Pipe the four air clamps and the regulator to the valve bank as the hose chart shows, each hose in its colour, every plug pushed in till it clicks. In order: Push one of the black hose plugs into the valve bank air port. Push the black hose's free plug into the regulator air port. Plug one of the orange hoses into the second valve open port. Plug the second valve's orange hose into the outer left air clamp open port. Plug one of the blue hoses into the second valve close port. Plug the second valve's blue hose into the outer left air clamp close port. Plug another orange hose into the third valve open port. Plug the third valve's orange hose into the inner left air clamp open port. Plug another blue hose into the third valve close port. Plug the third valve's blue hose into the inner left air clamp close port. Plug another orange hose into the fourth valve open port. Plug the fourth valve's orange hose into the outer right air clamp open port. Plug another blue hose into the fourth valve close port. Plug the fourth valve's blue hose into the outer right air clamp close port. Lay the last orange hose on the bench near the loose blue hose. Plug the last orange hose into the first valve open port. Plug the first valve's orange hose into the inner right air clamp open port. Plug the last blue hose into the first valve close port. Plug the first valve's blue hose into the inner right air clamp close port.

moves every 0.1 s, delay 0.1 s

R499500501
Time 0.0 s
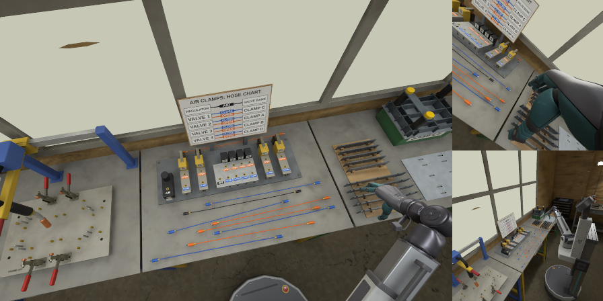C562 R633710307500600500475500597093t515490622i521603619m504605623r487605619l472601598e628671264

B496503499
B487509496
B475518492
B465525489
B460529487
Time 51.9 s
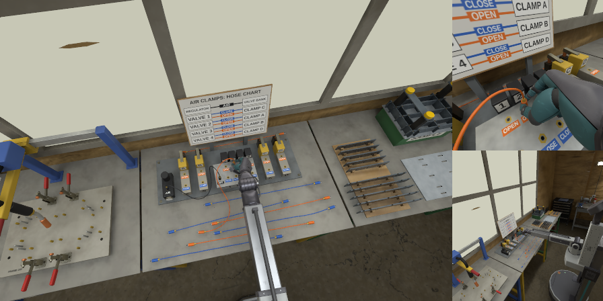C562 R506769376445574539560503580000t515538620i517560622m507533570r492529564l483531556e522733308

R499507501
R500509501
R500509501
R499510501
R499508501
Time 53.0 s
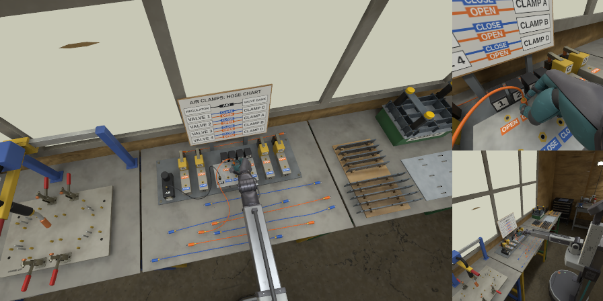C562 R506771376446574539560502580000t516537620i517560622m507533570r492529564l483531556e522735308

R499500501t499500500r499500500l501500500
R500498502t499500500i500501500r499500500
Rt500499500
Rt501498500i500503501
Rt501497500r500500499
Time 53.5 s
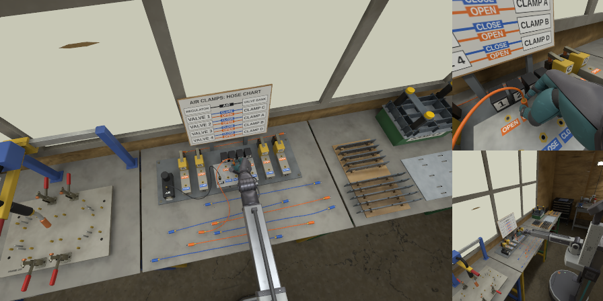C562 R506771376446574539560503580000t515535621i517562622m507533570r492528565l483531556e522734308

hold
R501499500t500499500i499500500m500500502r500500501l500500502
R503495498t499499501m500501508r500500503l500499505
R507490495t499498501i499500500m500501511r499502509l499501507
R514484493500498498500m500502509l500500508
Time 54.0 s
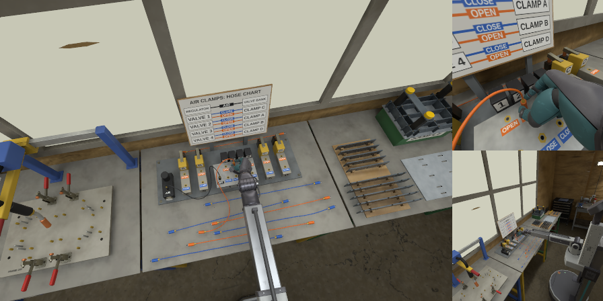C562 R507769375446574539560502580003t515531621i516565623m507533577r492529569l483530560e523732307

R522479491499495496500m499503508r500501505l500502508
R529476489498491492500m499502506r500501503l500501504
R533474489498488489500r500501503l500501502
R533472489498487488500r500501503l500501502
R528469488498487489500l500501502
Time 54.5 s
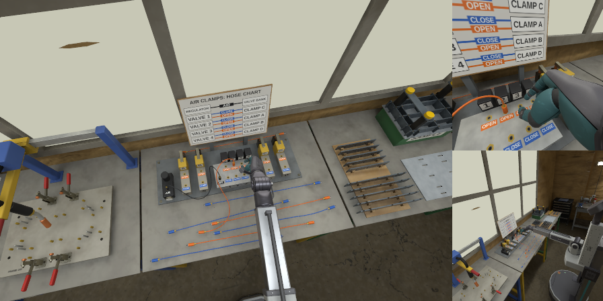C562 R522756369452583528546497589005t515531622i516565623m506536586r492531577l482532567e537718304

R516464486499488494500l500501503
R503460483499490500500
R488468474499491503500
R477481464499491504500
R470493457499492504500
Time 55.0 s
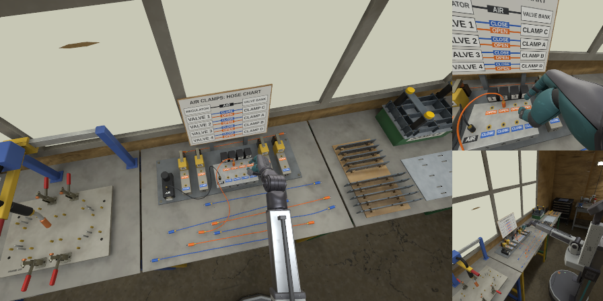C562 R520740356450585518529497596005t515531622i516565623m506536586r492531578l482532570e541703295

R469499455499492504500
R469503455499492504500
R469505455499492504500
R469508455499491504500
R470511455499491504500
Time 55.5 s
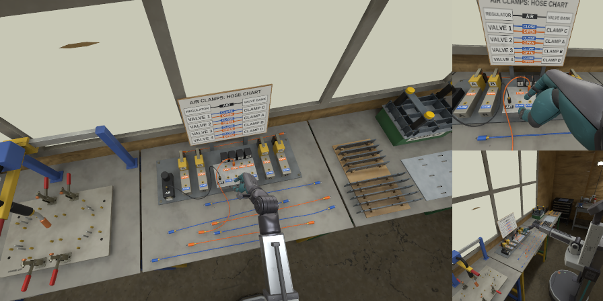C562 R503741332443582509514499599005t515531622i516565623m506536586r492531578l482532570e533706274

R470516456499492504500
R470520457499492504500
R472523459499492504500
R472525459499491504500
R472527459499491503500
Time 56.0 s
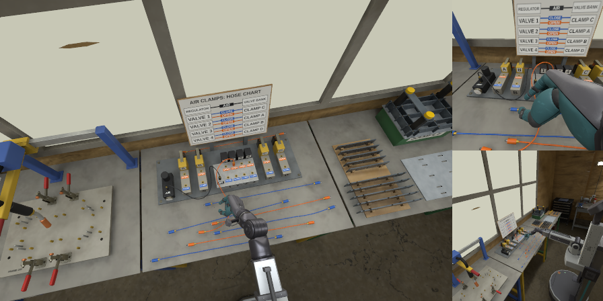C562 R486751309437578500499499600005t515531622i516565623m506536586r492531578l482532570e525716256

R473528461499492503500
R478532467499492503500
R483536474499493503500
R487539480499494503500
R490537486499494503500
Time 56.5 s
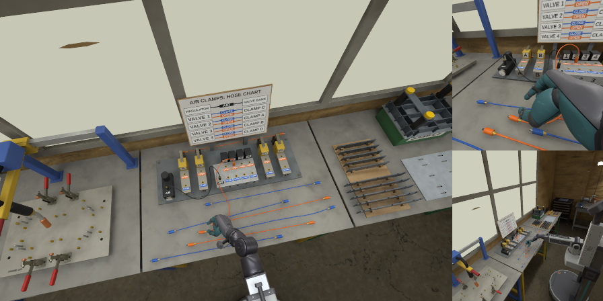C562 R474769292434574491486499599005t515531622i516565623m506536586r492531578l482532570e520732245

R494528491499496502500
R497518495499498501500
R499509498499499500500
hold
hold
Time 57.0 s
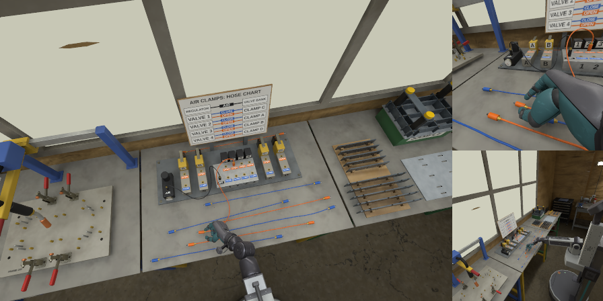C562 R472777289433573488482500598005t515531622i516565623m506536586r492531578l482532570e519739245

hold
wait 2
R497504502500502500500
R492509504500504500500
R488514506500507500500
R486517507500508500500
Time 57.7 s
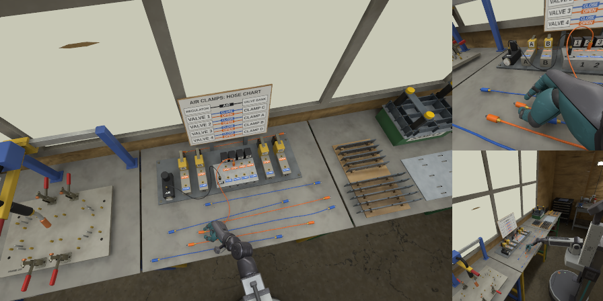C562 R469781291432573491487500599005t515531622i516565623m506536586r492531578l482532570e516742244

R491516506
R496514503500502499500
R500511501
R501508500
R501506501
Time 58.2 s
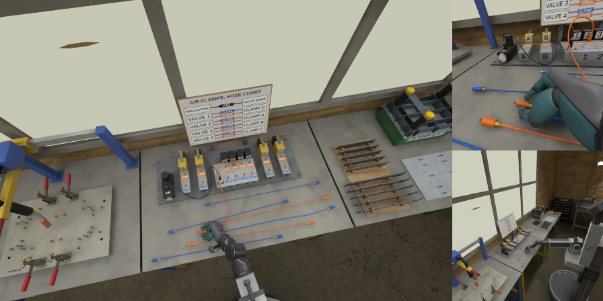C562 R466788292432573495492500600005t515531622i516565623m506536586r492531578l482532570e513747244

R501505501
R500505501t498499501
Rt497499501
R499504501499500500500t496499501
Ri499501500
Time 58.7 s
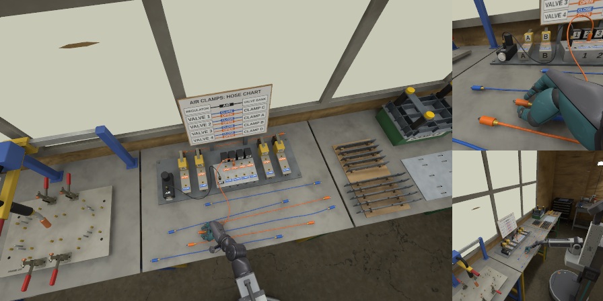C562 R466788292432573494492500600004t518531622i516565623m506536586r492531578l482532570e513748245

Rt495498501
Rt496500501i499498500
Rt497504500i500495499
Rt497505500
hold
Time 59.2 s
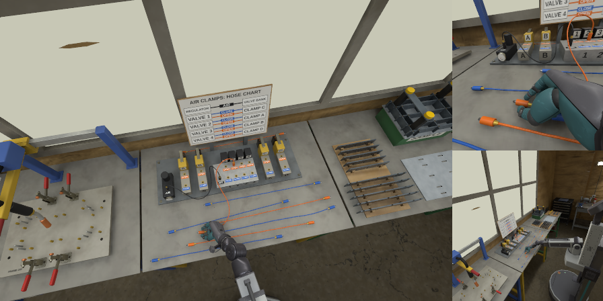C562 R466788292432573494492501600001t518533622i516562622m506536586r492531578l482532570e513748245

Rt497505499i500501500
Rt496505499
Ri499502500
Rt497503499i499504501
Rt497509496i500497499m500499498r500499497l500499498
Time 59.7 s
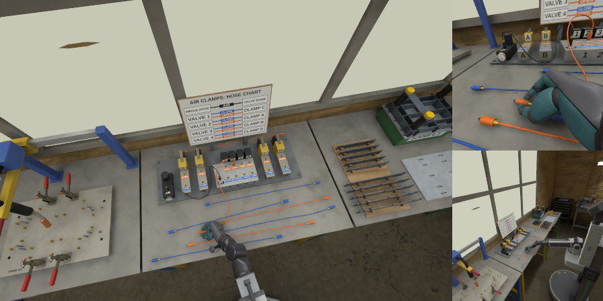C562 R466788292432573494492501600000t519535622i516562622m506536586r492531578l482532570e513748245

Rt498515494i501490498m501498496r500499496l501499496
Rt499516493i502489497m501498496r500499496
Ri501489497m500498496r500499496l502500496
Rt499517494i501487496m500498496r500499496l501500496
Rm500499496r500499496l501499496
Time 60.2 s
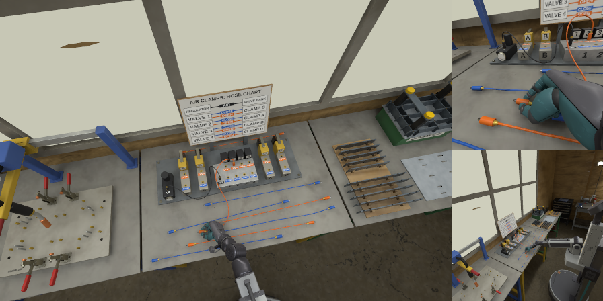C562 R466788292432573495493500600000t518538621i516561622m506533581r492530573l483532564e513748244

Rm500499496r500499496l501499496
Rm500499496r500499496l501500496
R500504501m500499496r500499496l500500497
R500503501t499515494i502487497m500499496r500499496l500500498
R500502501
R500501501m500500497r500500497l500500499
